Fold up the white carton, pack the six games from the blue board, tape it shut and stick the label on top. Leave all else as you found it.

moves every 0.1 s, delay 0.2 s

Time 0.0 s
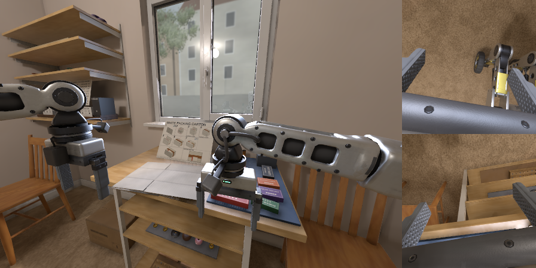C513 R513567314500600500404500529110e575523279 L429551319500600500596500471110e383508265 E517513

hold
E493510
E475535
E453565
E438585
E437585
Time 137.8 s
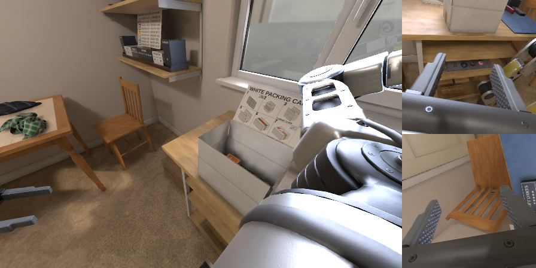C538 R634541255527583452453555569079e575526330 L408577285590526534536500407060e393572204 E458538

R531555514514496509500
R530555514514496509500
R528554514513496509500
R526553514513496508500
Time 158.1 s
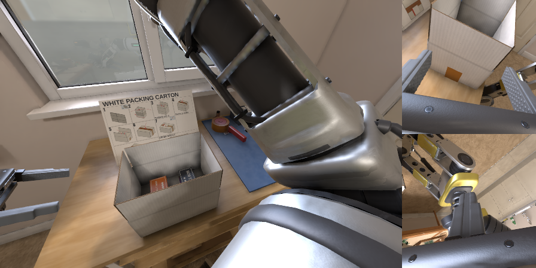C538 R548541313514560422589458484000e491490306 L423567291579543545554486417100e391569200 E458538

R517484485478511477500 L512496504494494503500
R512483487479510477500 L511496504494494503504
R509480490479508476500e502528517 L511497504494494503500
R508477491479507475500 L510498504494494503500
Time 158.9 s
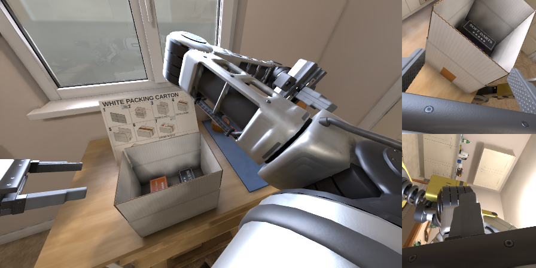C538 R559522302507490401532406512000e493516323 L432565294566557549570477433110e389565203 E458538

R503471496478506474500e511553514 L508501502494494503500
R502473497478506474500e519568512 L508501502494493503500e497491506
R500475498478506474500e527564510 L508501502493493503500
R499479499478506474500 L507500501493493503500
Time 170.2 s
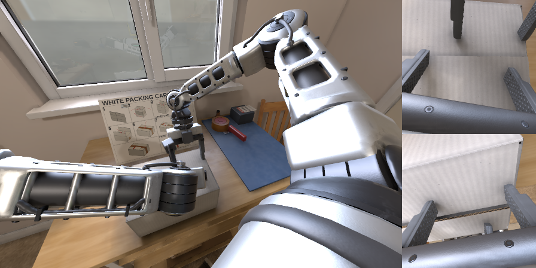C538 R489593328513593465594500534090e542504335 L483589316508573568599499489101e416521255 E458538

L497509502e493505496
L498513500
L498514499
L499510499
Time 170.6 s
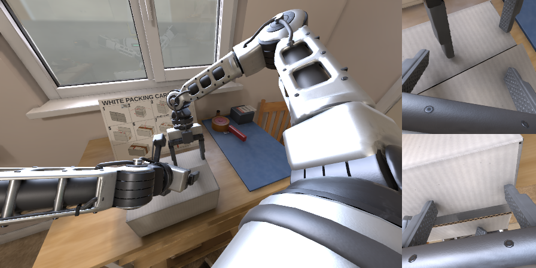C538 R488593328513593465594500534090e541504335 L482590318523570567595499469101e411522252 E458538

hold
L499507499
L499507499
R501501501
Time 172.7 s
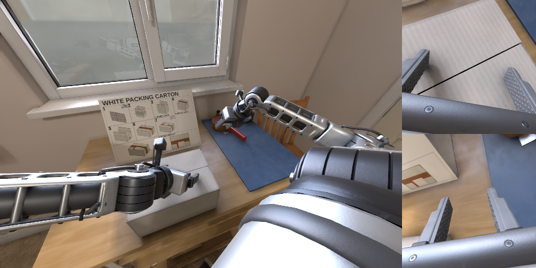C538 R530588382459573554590522539048e597565298 L482592318522570568595500469100e411523252 E458538

R548512527528495499500
R542511522525496499500
R529507515517498499500
R514503507508500499500
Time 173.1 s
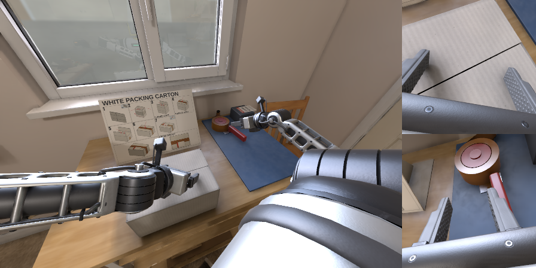C538 R548592392454549574587506549048e597573283 L482592318522570568595500469100e411523252 E458538

hold
hold
hold
hold
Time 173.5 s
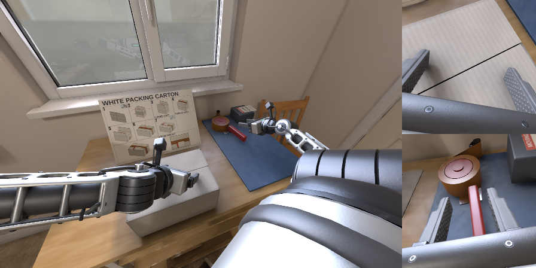C538 R553594395454541579586500550048e597574282 L482592318522570568595500469100e411523252 E458538

hold
R499501501
hold
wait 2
R498518504
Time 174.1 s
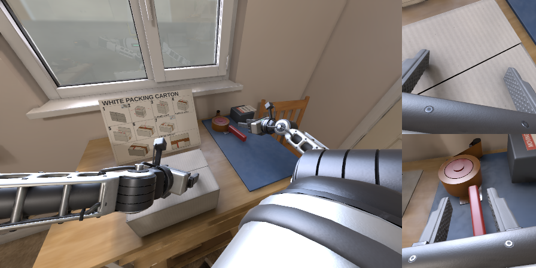C538 R553594395454541579586500550048e597574282 L482592318522570568595500469100e411523252 E458538

R496534509
R495541511
R494539512
R493532512
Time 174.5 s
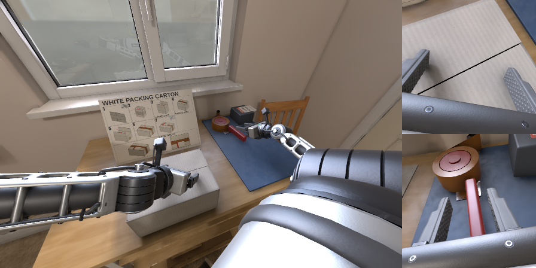C538 R552605398454541579586500550048e593578285 L482592318522570568595500469100e411523252 E458538

R493523512
R494516510
R496511508
R498506504
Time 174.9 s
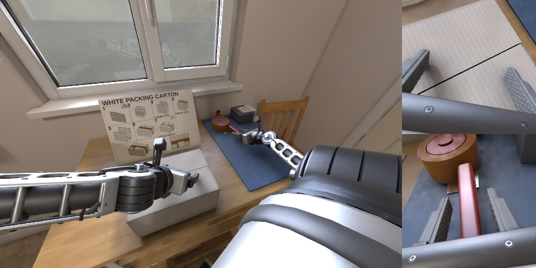C538 R549616403454541579586500551048e587582290 L482592318522570568595500469100e411523252 E458538

hold
hold
R500500501500500500460
R500500501500500500460
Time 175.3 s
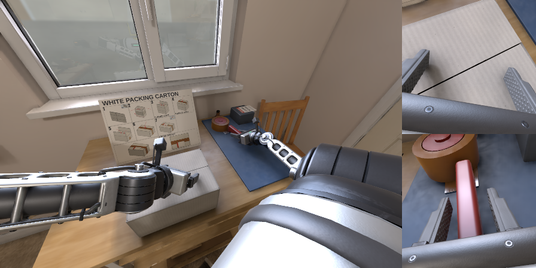C538 R548617404454541579586500550048e586583291 L482592318522570568595500469100e411523252 E458538

R500500501500500500460
hold
R500498500
R500488500
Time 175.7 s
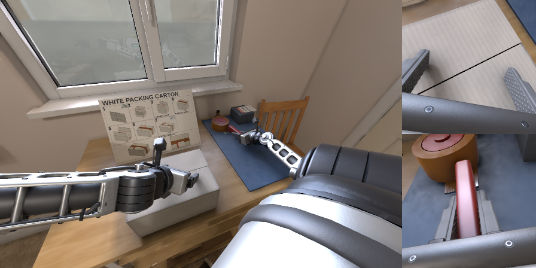C538 R548617404454541579586500550022e586583291 L482592318522570568595500469100e411523252 E458538

R500476501
R499466501
R498465500
R498477500
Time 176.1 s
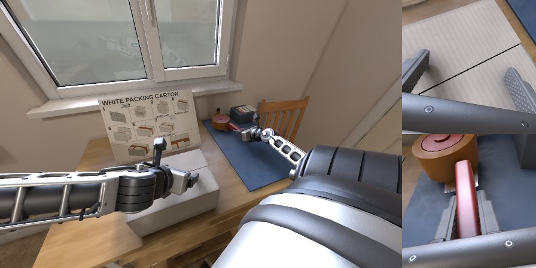C538 R548608404455542578586499550022e591577291 L482592318522570568595500469100e411523252 E458538

hold
hold
hold
R493490492499503501500e502501494
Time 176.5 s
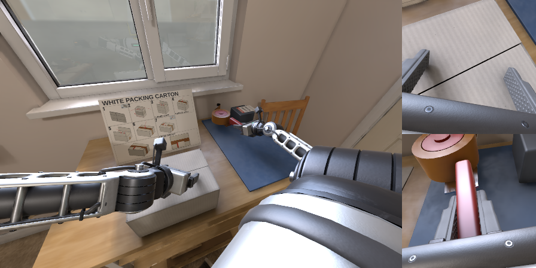C538 R548604404454542578586500551022e592575291 L482592318522570568595500469100e411523252 E458538

R487481483496507500500e501505489
R482474476494509499500e494513488
R480470473492510499500
R478466470491511499500
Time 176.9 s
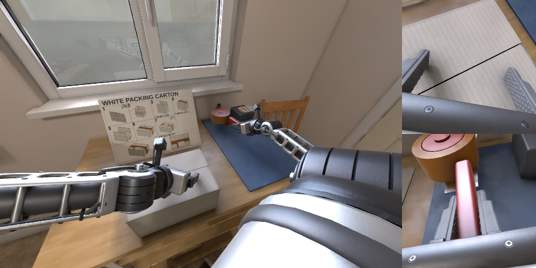C538 R543596396465551579592501540021e592578288 L482592318522570568595500469100e411523252 E458538

R476464467491512498500
R474462465490513498500
R472462464489513498500
R471464464489512498500
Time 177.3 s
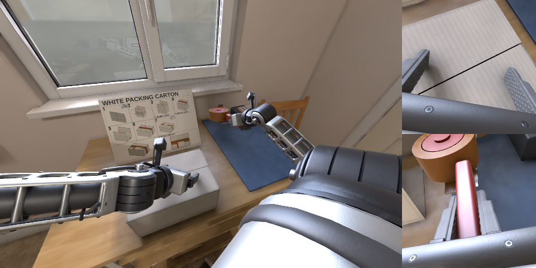C538 R534582383482564575597502522022e588579294 L482592318522570568595500469100e411523252 E458538

R471466466490512498500e494453554
R477473474492509498500e499444545
R484482482495504499500e502451527
R486487486496502501500e501456518
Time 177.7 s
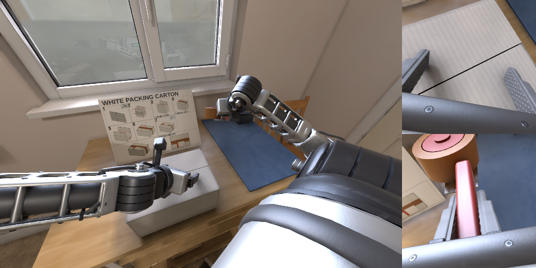C538 R522567368498577564600500503022e586561315 L482592318522570568595500469100e411523252 E458538

R487488487496502501500e498463515
R487487487496502501500e490482514
R482483485494499502500
R476479481493495503500e469506520
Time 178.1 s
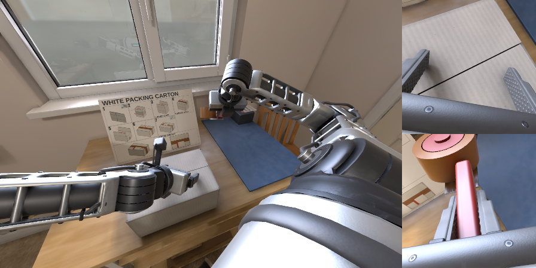C538 R516562361499582557600501500022e584547323 L482592318522570568595500469100e411523252 E458538

R472476478492492504500e477489518
R472475478493492505500e483476515
R472474479493493505500e484473514
R472475479492493505500e481476513
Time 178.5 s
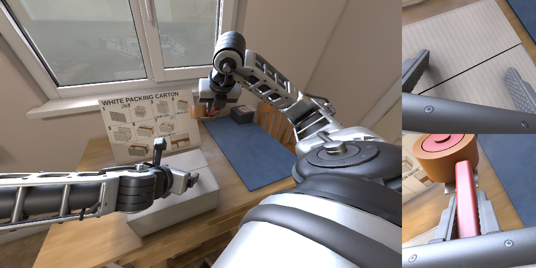C538 R505552352489589545599507510022e572544331 L482592318522570568595500469100e411523252 E458538

R466472475491491506500e474475513
R458467469489490508500e465473514
R453465466487489508500e464470511 Le501501501
R451467465487488508500e467467507
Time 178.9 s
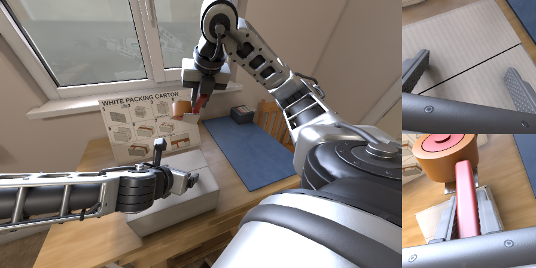C538 R491541341478593529597517520022e560533337 L482592318522570568595500469100e411523252 E458538

R451471466487488509500e473465502
R452476466486489509500e476468499
R453483467487490505500e467480500
R453490468488490501500e454487499
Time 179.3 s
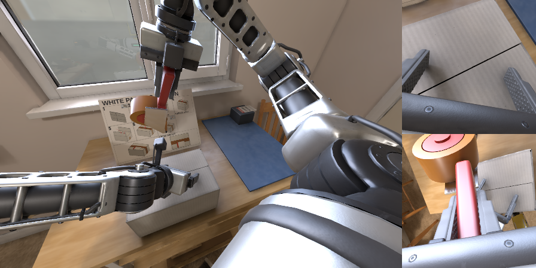C538 R470529326465594503589532531022e546518339 L482592318522570568595500469100e411523252 E458538

R453498467487492493500e444489495
R454505467487496485500e438481487
R454509467488498480500e437475478
R455510468489499479500e437475469
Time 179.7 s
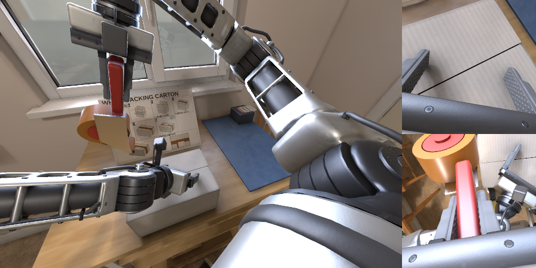C538 R447528309483596478591524534022e522512336 L482592318522570568595500469100e411523252 E458538

R461510472490499482500e444484467
R468508479491499486500e452490467
R480504488494500491500e470495476
R492501496e488497490
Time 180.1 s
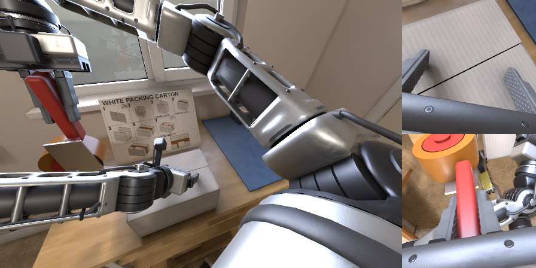C538 R432533298510592463594504534022e497504322 L482592318522570568595500469100e411523252 E458538

Re499499499
R500499501
hold
R499507500499500499500
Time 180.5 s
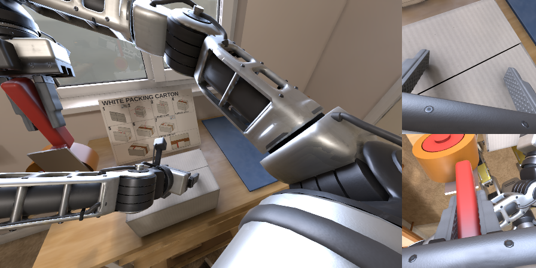C538 R430533297510592463594503534022e494504319 L482591318522570568595500469100e411522252 E458538

R499521499498500498500
R499530498498500498500
R499531498499500498500
R502528500
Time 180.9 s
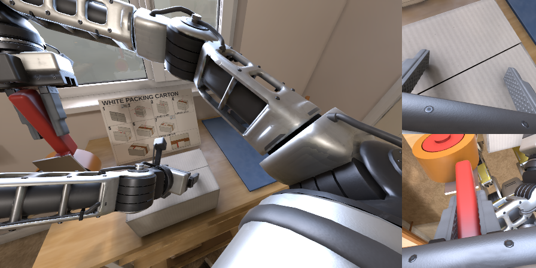C538 R430542296513591461594501534022e493508321 L482591318522570568595500469100e411522252 E458538

R506526502
R510518505
R513507506
R513500505
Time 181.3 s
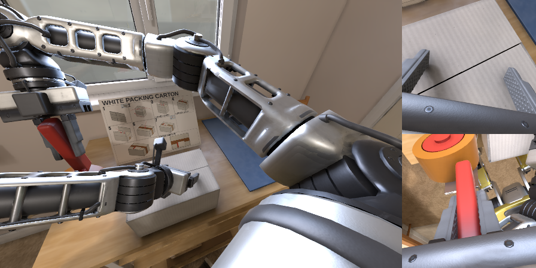C538 R433552297513591461594501534022e496513325 L482591318522570568595500469100e411522252 E458538

R513498505
R511498505
R507497503
R505492502
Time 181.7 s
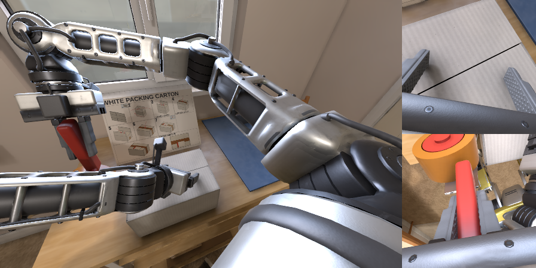C538 R437552298508591459594506533022e502514329 L482591318522570568595500469100e411522252 E458538

R505485502
R505479502
R504475502
R504475502
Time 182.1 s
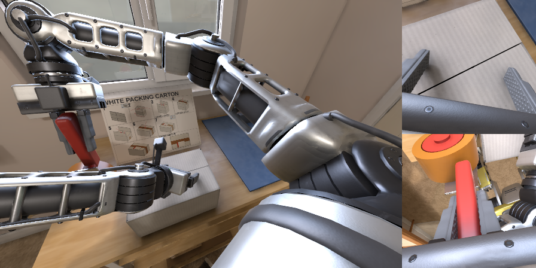C538 R437546298508591459594506533022e502511328 L482591318522570568595500469100e411522252 E458538

R506477502501500496500
R509483503
R511489504501499498500
R515495506499499501500
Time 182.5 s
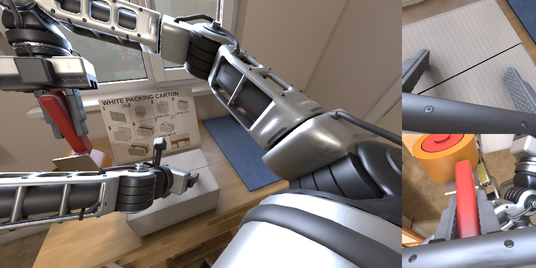C538 R438537299510591460594505533022e502507327 L482591318522570568595500469100e411522252 E458538

R519497507498500505500
R517501507498500505500
R508504504
R501504501 L499501499
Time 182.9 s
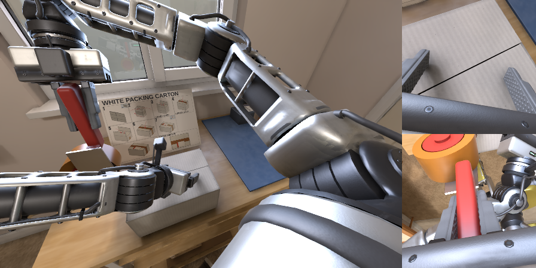C538 R446536301506591459594510534022e510508331 L482591318522570568595500469100e411522252 E458538

L499492499
L500485500
L500484500500500500480
L501490490499492500500
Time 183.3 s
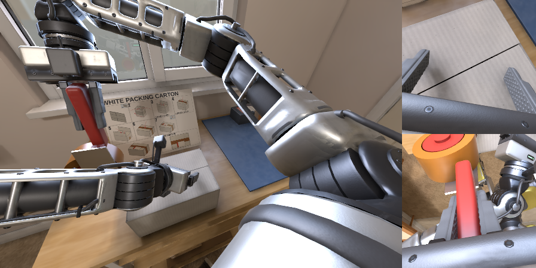C538 R446536302506591459594509534022e511508332 L482587317522571567595500469098e411519251 E458538

L502497475498479500477
L503500464498470500500e520505515
L503500461498468500500e530504519
L502505471499476501500
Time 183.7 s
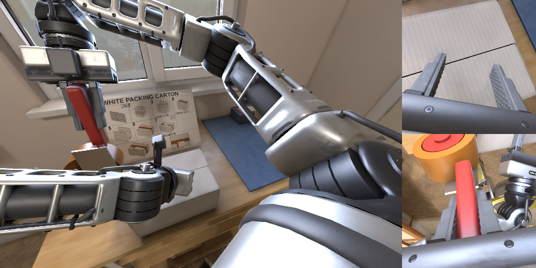C538 R446536302506591459594509534022e511508332 L483586306500573569600499501060e415519254 E458538

L501513488499489501500
L500517498
L500516500
L500511500
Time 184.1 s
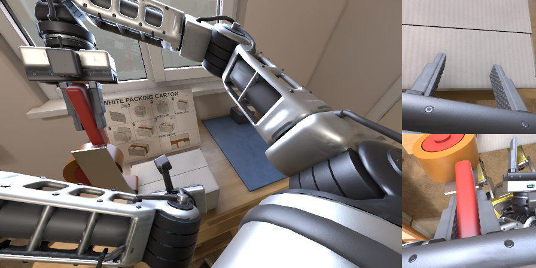C538 R446536302506591458594509534022e511508332 L483591300488573567599500517060e423523259 E458538

hold
hold
R503504502499500501500
R520505508497500505500e529505512
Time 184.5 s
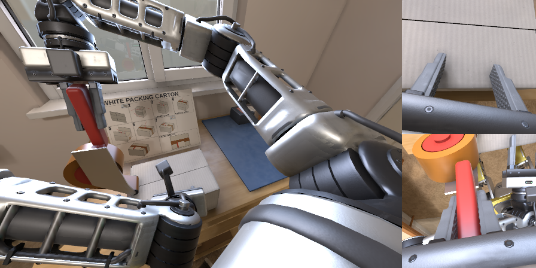C538 R446536302506591459594509534022e511508332 L483592300488573568599500517060e423524259 E458538

R540505516496500509500
R554506521495500511500 L500505500499500500500
R557506522495500511500
R556507521496499509500
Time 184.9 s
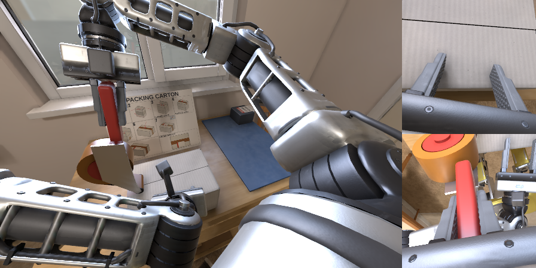C538 R460536307493588454591525533022e532512338 L483592300488572568599500517060e423525259 E458538

R552507520497499508500
R549508519497500506500
R548508518497500505500
R546507517498500504500
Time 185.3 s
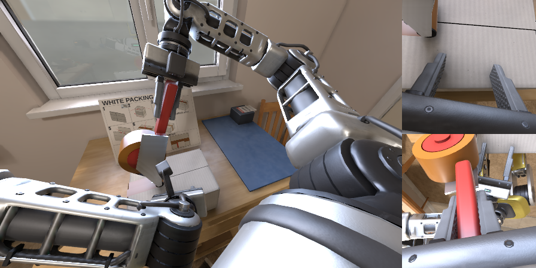C538 R485538316477583448585542531022e560521337 L483592300488572568599500517060e423525259 E458538

R543506516499500502500
R541506515499500501500
R541506515499499502500
R542507516499499502500
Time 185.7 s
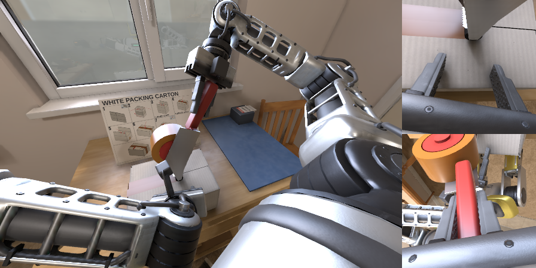C538 R501540322472580446582549530022e578526329 L483592300488572568599500517060e423525259 E458538

R542508517498500502500
R543509517498500503500
R544510517498500505500
R545514517497500507500
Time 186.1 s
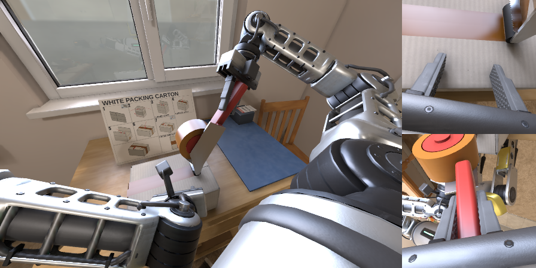C538 R519542328466575444577557529022e591529319 L483592300488572568599500517060e423525259 E458538

R546517517495500510500
R545522517495500512500e516506479 Le500502501
R542526516495500514500
R533530513494500517500
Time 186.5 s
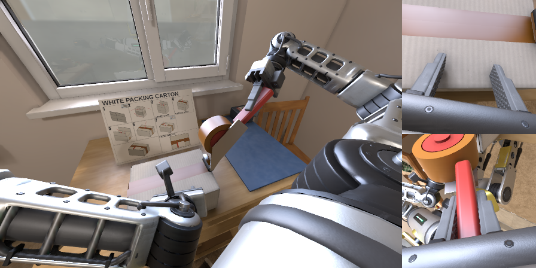C538 R541550336452562438564573523022e599532308 L483592300488572568599500517060e423525259 E458538

R524532509494500518500
R507522503496500513500
R493511498498500506500
R491511497
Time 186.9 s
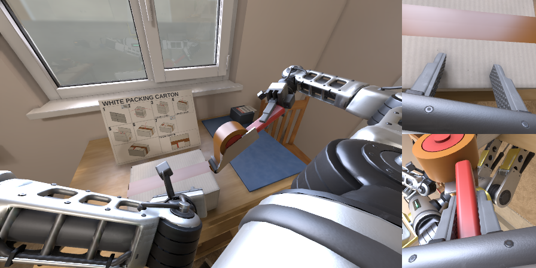C538 R549562339441547435549586517022e601532305 L483592300488572568599500517060e423525259 E458538

R493515498
R495517498
R494515498
R491504497500499502500
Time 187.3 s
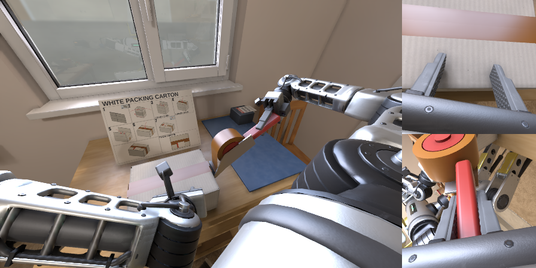C538 R547568338442549435551584518022e601532306 L483592300488572568599500517060e423525259 E458538

R485491495502499497500
R475480491504499491500
R467473488505500485500
R465471488505500484500
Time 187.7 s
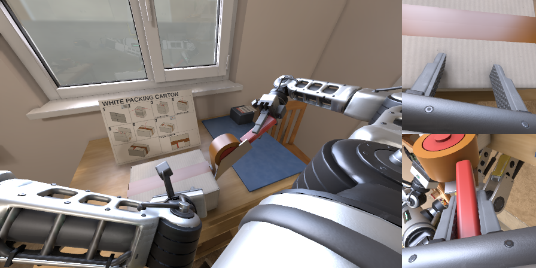C538 R541566336451562439564573524022e601532306 L483592300488572568599500517060e423525259 E458538

R470474490505500487500
R482482494502500494500
R494489498500500501500
R508491503498500506500
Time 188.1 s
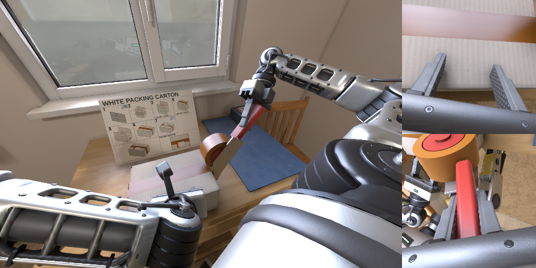C538 R531557333467576444579555528022e597531311 L483592300488572568599500517060e423525259 E458538

R518489507497500508500e506504494
R521490508497500506500e505504495
R518493507499500503500e502502497
R515494506499500503500
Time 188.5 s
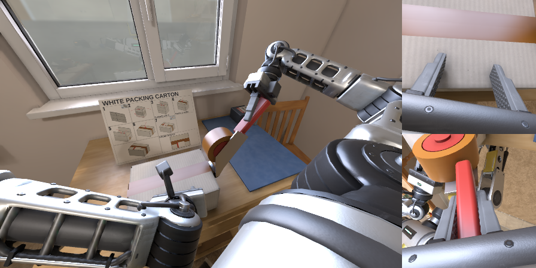C538 R537553335462572442574561527022e599531309 L483591300488572568599500517060e423525259 E458538

R515495506499500504500e503494496 Le500501500
R512495506499500503500e503488496 Le501501500
R506497503
hold
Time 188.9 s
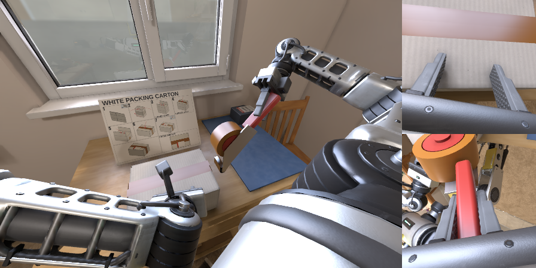C538 R544551337459570441572564526022e600529308 L483592300488572568599500517060e423525259 E458538

R500499500499500502500
hold
hold
R502492502e499491499 L501502498
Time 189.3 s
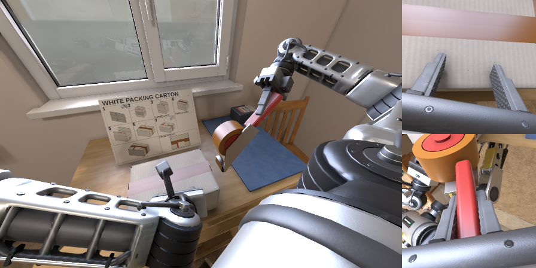C538 R544551337459570441572564526022e600528307 L483592300488572568599500517060e423525259 E458538

R504485502e499480498 L501498497
R505483502e499476497 L502495495
R504483503500501501500e498476497 L501491495
R500494513505506501500e499483497 L502485494
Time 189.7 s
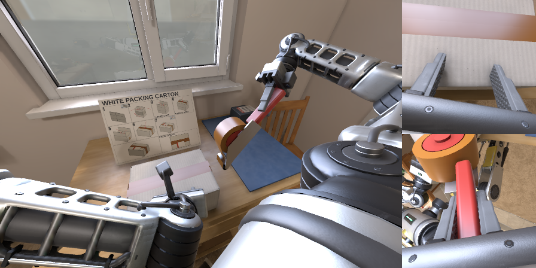C538 R546546338459570441572564526022e600522307 L484591299489573567599500517060e423524259 E458538

R496509526510512501500e501493496 L502480494499500500495
R492522540516519501500 L496477499498504501500
R489530551521523500500 L489477505495509503494
R492532553524521499500 L481477510491515505500
